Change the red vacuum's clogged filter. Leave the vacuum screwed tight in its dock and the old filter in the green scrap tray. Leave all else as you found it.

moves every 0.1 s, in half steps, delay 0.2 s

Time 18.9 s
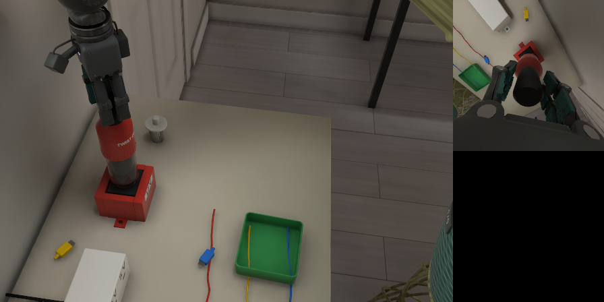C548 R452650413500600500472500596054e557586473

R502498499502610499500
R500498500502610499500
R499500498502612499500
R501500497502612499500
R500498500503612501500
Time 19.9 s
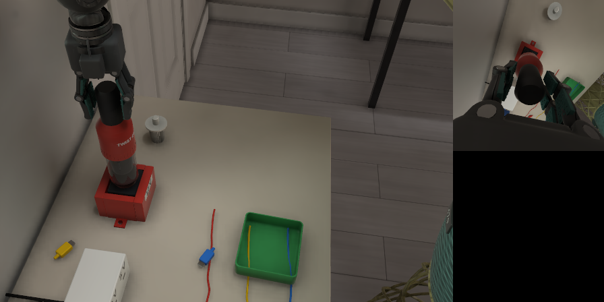C548 R452650413500600500600500491054e561568457

hold
hold
R501500497500500500460
R501500497500500500460
R500500500500500500460
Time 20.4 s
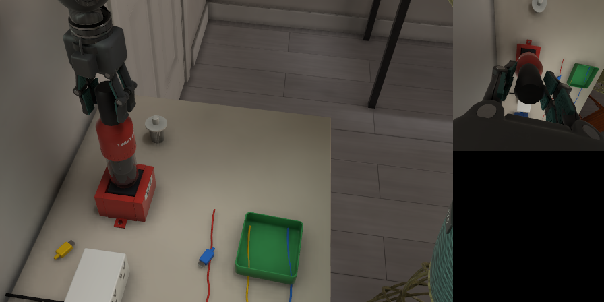C548 R452650413500600500594500467054e562566455

R500500500500500500460
R500500500500492500490
R500500500500466500490e498506507
R500500500500440500490
R500500500500418500500
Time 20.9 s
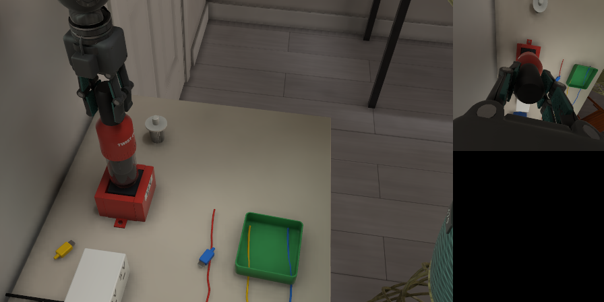C548 R452650413500600500597500477041e562567455

R500500500498404501500
R498500501496400501500
R498500501496398501500
R498500501496398501500
R500500500497398503500
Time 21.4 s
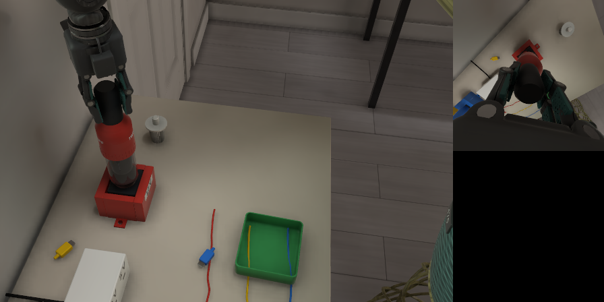C548 R452650413501600501581499559041e559575464

R500500500497398503500
R500500500496398501500
R499498498496400500500
R499498498496398500500
R500498500496398500500
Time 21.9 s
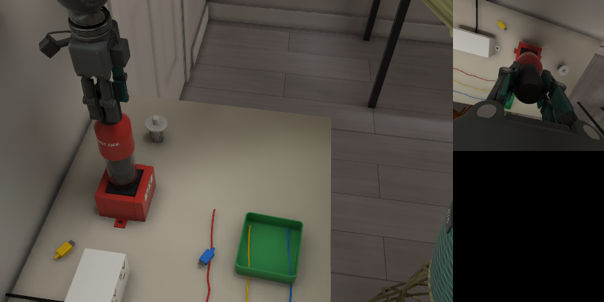C548 R452650413500600502508498600041e557582470

R502498499496398500500
R501498497496398500500
R501498497495398498500
R499498498495398498500
R502498499497400497500
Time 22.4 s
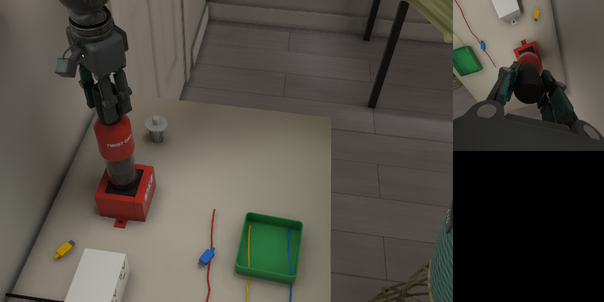C548 R452649413499600502424498565041e555590476

R502498499497400497500
R502498499499402496500
R502498499499416496500
R502496499499438496500
R501484497499466498500
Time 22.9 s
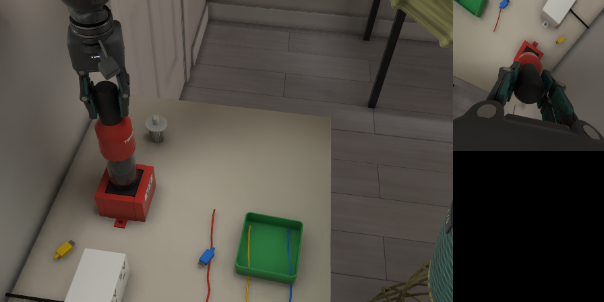C548 R452649413499600500404499473041e553599480

R501470497499488498500
R501456497
R500450500
R500454500
R500468500
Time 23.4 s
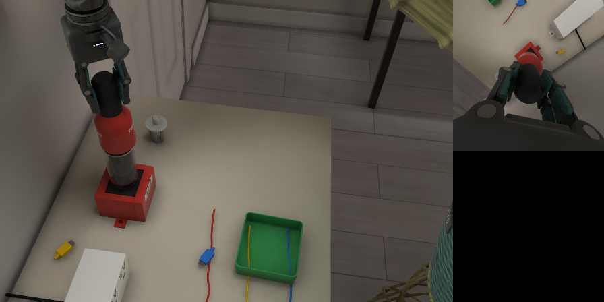C548 R452641413500600500409500458041e553597478

R500484500
hold
hold
R509494496500504500500
R518488497500512500500
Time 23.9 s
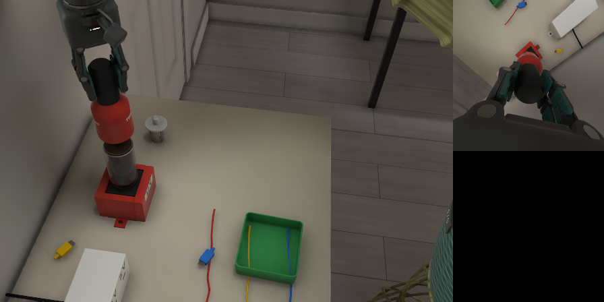C548 R452637413500600500409500458041e553595477

R530488499500520500500
R540494499500528500500
R547500499500534500500
R551502497500536500500
R546508497500538500500
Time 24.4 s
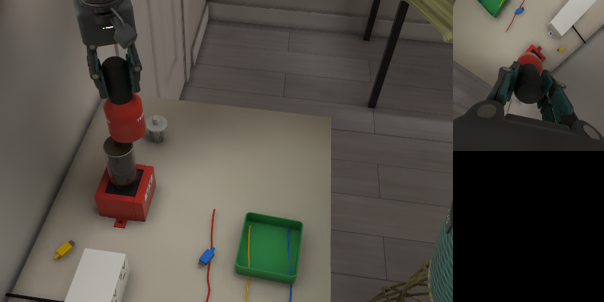C548 R460637413500600500403500478041e559592482

R542516497500538500500
R535526497501538497500
R532532498501536497500
R529534497500536500500
R527536498500538500500
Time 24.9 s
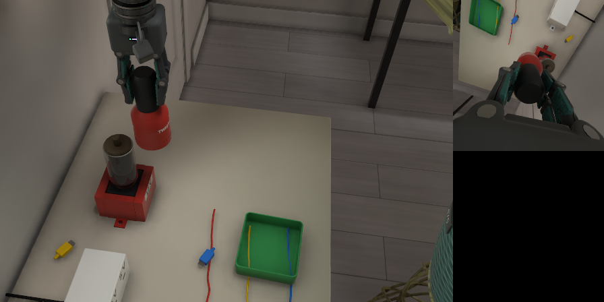C548 R471643412500600500401500513041e565589488

R525540499500538500500
R525544497500536500500
R525546497500536500500
R523546499500538500500
R522552500500538500500
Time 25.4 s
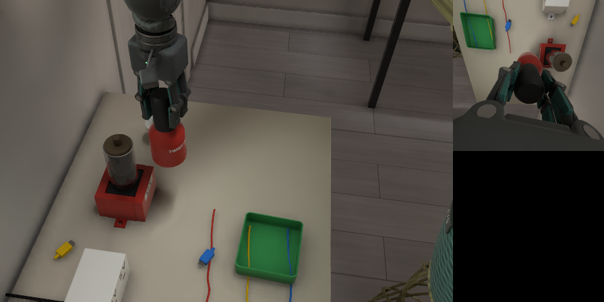C548 R478655412500600500411500546041e568589492

R521558498500536500500
R522570496499536498500
R521582498499534498500
R514590499500522500500
R506586500500510500500
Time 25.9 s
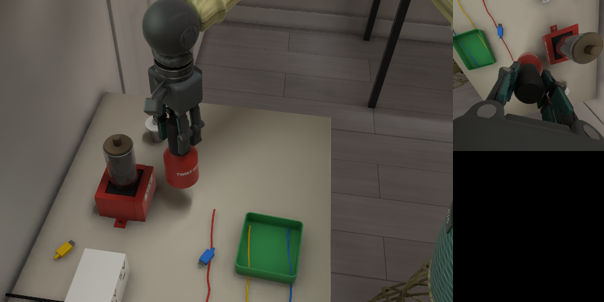C548 R483673412500600500432500573041e569591494

R502568499
R501550497
R502532499
R502522499
R500510500
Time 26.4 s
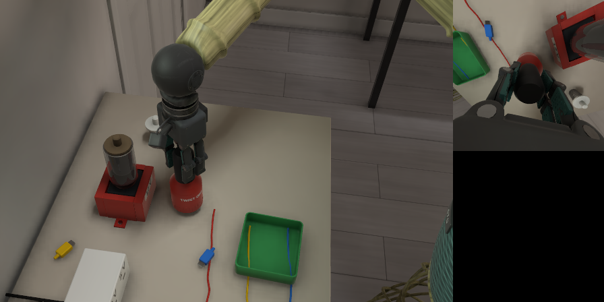C548 R484690412500600500435500576041e565598495

hold
hold
R500500500500500500523
hold
hold
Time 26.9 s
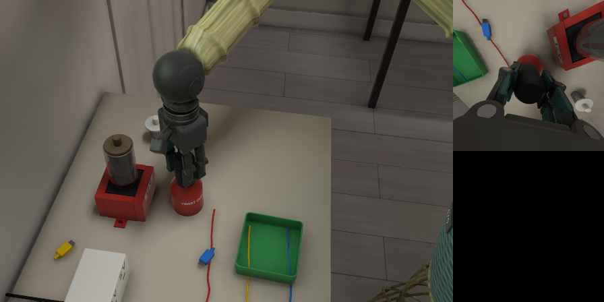C548 R484692412500600500435500576047e565599495

hold
R499490498
R499474498
R499452498501502502500
R496430500500504504500
